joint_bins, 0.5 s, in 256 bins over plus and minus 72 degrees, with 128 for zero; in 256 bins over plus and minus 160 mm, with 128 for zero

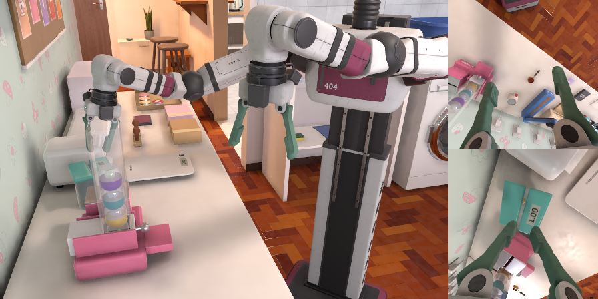R joints 38 54 68 44 -99 -69, 502 -554 176, 22 -11 -97, -85 47 -25, 25. L joints 98 -1 21 -160 110 -149, 542 -48 311, 2 -1 -100, -6 100 -1, 100. Torso joints 765. Camera 1128 225 597, -78 -47 -42, -52 86 0

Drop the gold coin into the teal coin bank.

112 139 162 146 120 151 153 129 128 126 128 127 128 255 128
